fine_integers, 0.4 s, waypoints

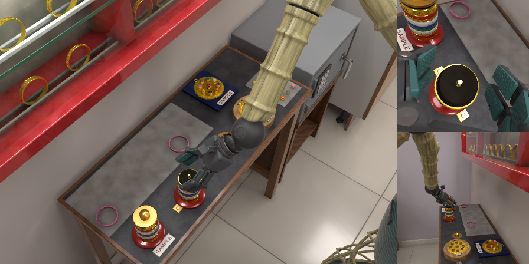R 726 10 124, 62 34 -71, 48 -88 1, 80. Base. Camera 479 608 1193, 20 -56 -80, -94 -34 0
72552,971,12417,-26604,-6863,-10942,7963,0,0,0

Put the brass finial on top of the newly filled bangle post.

71750,-2229,14009,-26824,-9760,-8979,7962,7,1,-2
